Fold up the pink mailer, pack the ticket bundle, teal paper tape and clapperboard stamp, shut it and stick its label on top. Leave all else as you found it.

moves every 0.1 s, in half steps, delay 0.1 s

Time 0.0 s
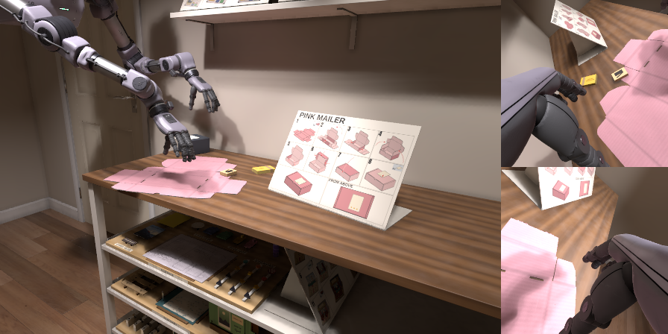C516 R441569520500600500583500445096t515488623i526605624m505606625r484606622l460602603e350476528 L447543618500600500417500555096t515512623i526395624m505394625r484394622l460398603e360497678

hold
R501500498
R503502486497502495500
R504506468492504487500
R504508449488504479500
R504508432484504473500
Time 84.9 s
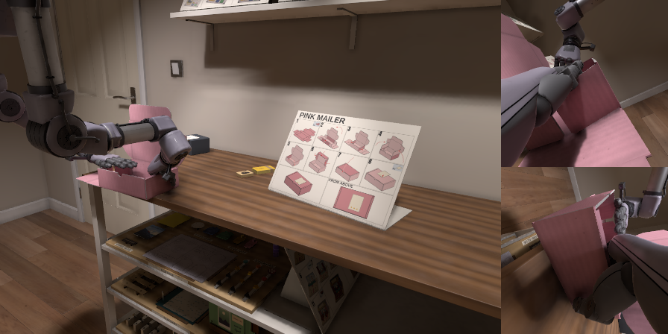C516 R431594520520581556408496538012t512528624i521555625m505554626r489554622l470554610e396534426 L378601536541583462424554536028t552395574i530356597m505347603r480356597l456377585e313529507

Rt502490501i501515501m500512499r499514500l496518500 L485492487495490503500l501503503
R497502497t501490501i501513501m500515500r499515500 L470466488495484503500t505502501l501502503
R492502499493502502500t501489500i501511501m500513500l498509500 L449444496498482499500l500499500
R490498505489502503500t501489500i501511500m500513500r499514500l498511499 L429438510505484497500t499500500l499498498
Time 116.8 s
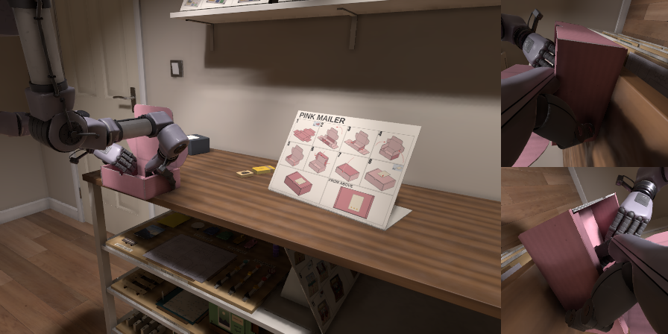C516 R427596521517589542409499541058t515511624i524584625m505583625r486583622l464584609e393532434 L386595552551572547426510566007t514462624i522438624m505442624r488440621l469440609e309534480

hold
R498504493499508497500i501506500 L499510496501504503500t503489496
R501498492499516497500 L499502496499504508500
R503494492499520497500t500500501i500504500 L501494496498504512500
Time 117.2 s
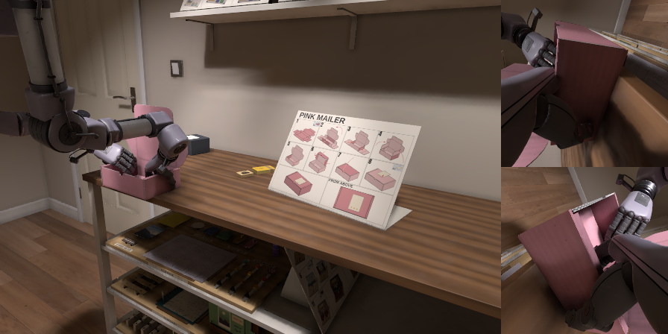C516 R427596521518589541410499543058t515511624i524586625m505583625r486583622l464584609e393532433 L386595552549574546425509566007t513461623i522437624m505441625r488440621l469439610e310534480

R507488498499518497500t500499500i500498500 L504488499498502512500t503490497m500504499
R518488516i499494500 L515488520499500508500t502492497
R527490539i499494500 L525494538501498503500t501493498i500501500
R534490551500498500500 L530496548i500502500m500506498l500501500
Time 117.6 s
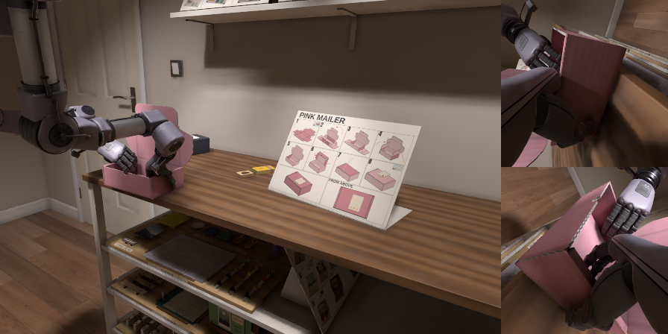C516 R429594521524589538415500553059t515511624i524587625m505583625r486583622l464584609e390532433 L387594552544579544426504567006t515459623i522436624m505440625r488440621l469440609e314533481

R534492551500496500500 L529500545500496500500
R532494549 L528500543
R532492549500498500500 L528500543500496500500t500491497l500501500
R534492549500496500500 L529500545m500506498
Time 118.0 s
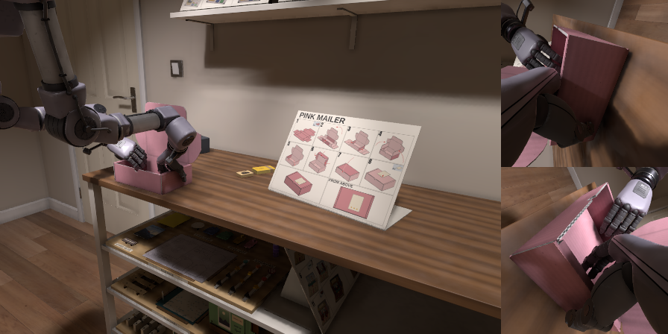C516 R436592532523589539414500551058t515511624i524583625m505583625r486583622l464584609e399530443 L393594562543579545424504565006t515460623i522437624m505440625r488440621l469440609e320532491

R532486544 L528498543500498500500
R518460527 L516498527500498500500
R506432506
R505416485
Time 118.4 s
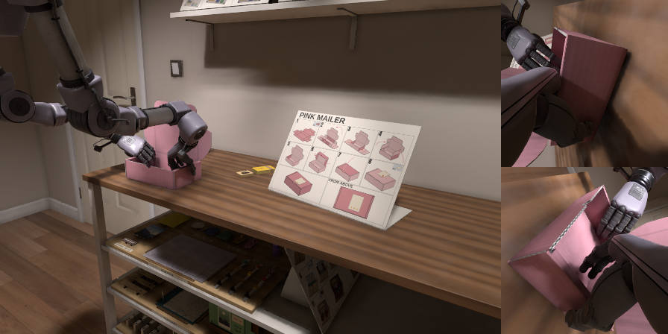C516 R442588541523589539413500550058t515511624i524583625m505583625r486583622l464584609e406527451 L399593571542578546423503564006t514459623i522437624m505440626r488440621l469441610e325529499

R517414468497502503500
R535434446489508513500
R545460422482514523500 L502500501
R549484409475516530500
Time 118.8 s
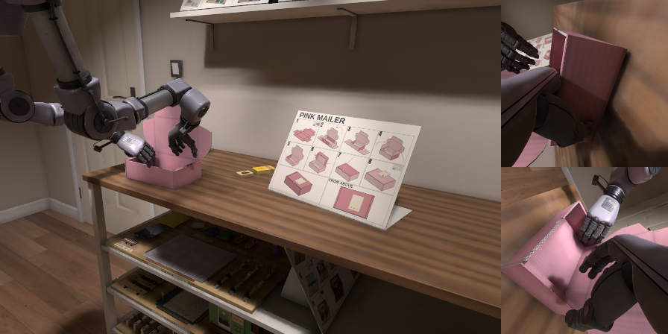C516 R446571535520591536415498552058t515511624i524583625m505583625r486583622l464584609e407529446 L398593571542578546423503564006t514459623i522437624m505440626r488440621l469441610e325529499

R546498412473518531500
R532502443482512522500
hold
hold
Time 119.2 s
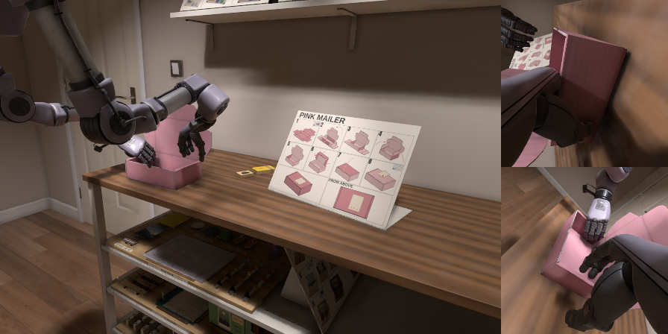C516 R454569517505598519422492562058t515510624i524583625m505583625r486583622l464584609e421529435 L399593570542578546423504564006t514459623i522437624m505440626r488440621l469441610e325529499

Lt500492497i500502499m500507497
hold
hold
L502500501
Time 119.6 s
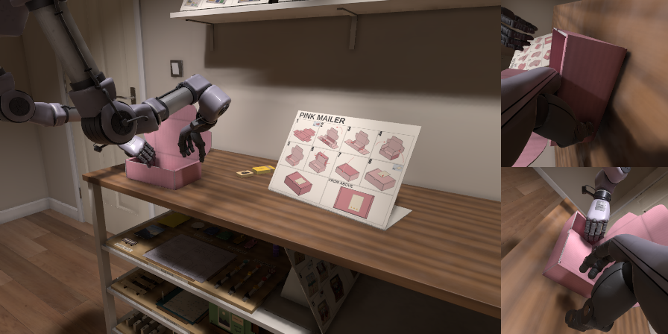C516 R454569517504598519422491562058t515510624i524583625m505583625r486583622l464584609e422529435 L398593570542578546423503564006t514459623i522437624m505440625r488440621l469441610e325529499

hold
hold
hold
R482500454498504506500 Lt500494498i500501500m500505498
R463498408497508509500 Lt500498499m500502499
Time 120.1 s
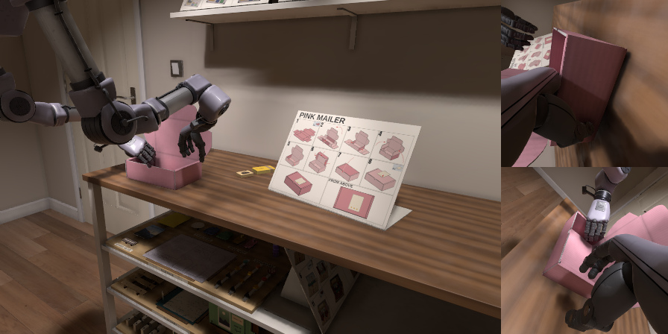C516 R454569517504598519422491562058t515510624i524583625m505583625r486583622l464584609e422529435 L399593571542578546423503564006t514459623i522437624m505440625r488440621l469441610e325529499

R454498384498508512500 L499502496t500501500i500499500m500499500
R454496390498506512500 Lr500499500l500499500
R456494393498506512500 Lt500501500i500499500m500499500r500498500l500498500
R454496390498508512500 Li500499500m500499500
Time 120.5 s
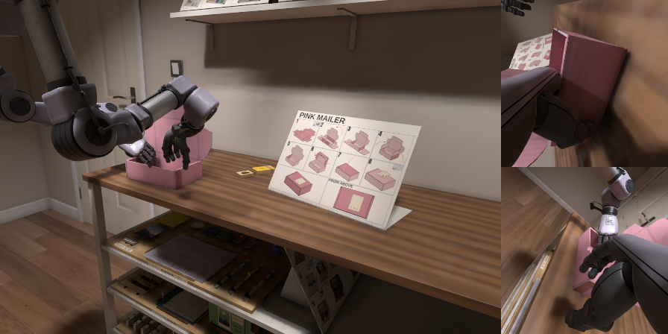C516 R444568493497599517427487567058t515510624i524583625m505583625r486583622l464584609e420531409 L399593571542578546423504564009t514461623i522436624m505439626r488440621l469441610e325529499

R455496388498508512500 Lt500503500i500497500m500497500r500496500l499496500
R456496391498506512500 L501494498t500510500i501492501m500493500r499493500l499493500
R455496388497506514500 L499466497t501513501i501490501m500492500r499492500l498490500
R457496395498506512500 L494432494
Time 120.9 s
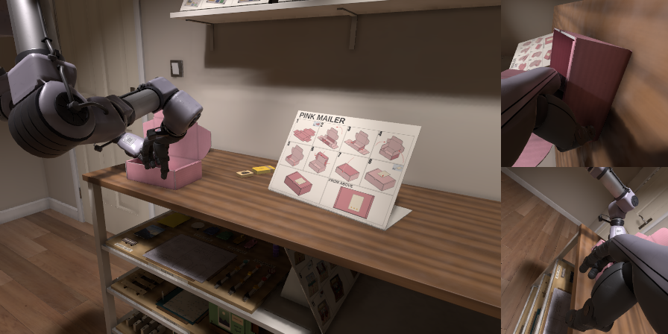C516 R434567469490598516432482571058t515510624i524583625m505583625r486583622l464584609e424519377 L399592570542579546423504564020t514467624i523430625m505434626r487434621l468435610e325529499

R474496439499504508500 L485410489t501506501
R490498480 L470402488499500502500t500503500i500500501l500499500
L440418484494500506500r500500501
R500502500 L411448477486502510500t500501500i500502500
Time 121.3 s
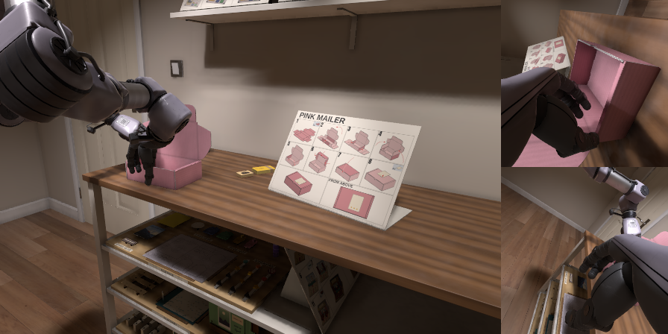C516 R429566458486598515435479573058t515510624i524583625m505583625r486583622l464584609e432502360 L394573568541579546423503564033t515476624i523425626m505430626r487430621l467429610e322531493

L392474470481502513500i500503500
L385490470480504515500i500503500
L382496469478504516500i500503500
L381498471478504516500
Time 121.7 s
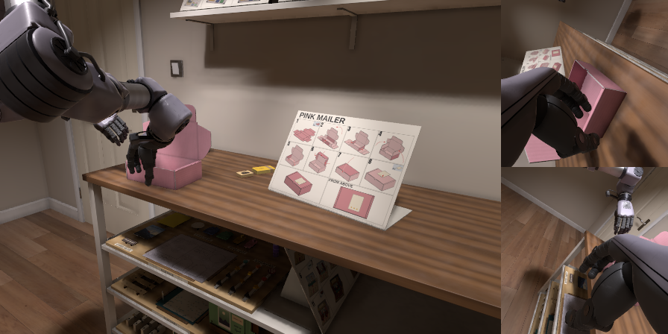C516 R429567458486598515435479573058t515510624i524583625m505583625r486583622l464584609e432502360 L370568561533588534424504565032t515476625i523429626m505430626r487430622l467429610e304533492

L381498471478504516500
L379498470478502516500
L379498470478502516500
L381498471478504516500
